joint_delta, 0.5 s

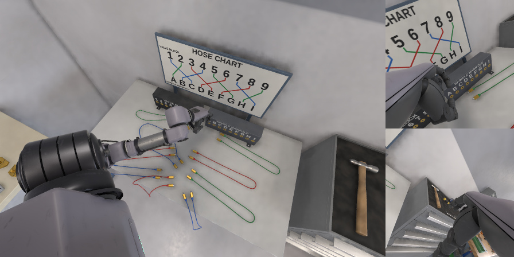R joints -25 15 140 0 -50 0, 406 -311 295, 48 -16 -86, 87 20 44, 96, tips 15 -12 123, 26 105 124, 5 106 125, -16 106 122, -40 102 103. L joints -18 27 121 8 -59 44, 427 373 198, 19 -15 -97, -92 -38 -11, 13, tips 16 -27 108, 23 -65 109, 5 -43 74, -11 -40 66, -27 -38 59. Torso joints 601. Base. Head 62 62. Camera 190 57 896, 22 41 -88, 88 -47 0

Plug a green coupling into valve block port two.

R500499500499500499500t500500500i500500500m500500500r500500500l500500500 L394650361637732445501t500500500i500500500m500500500r500500500l500500500 B500500500
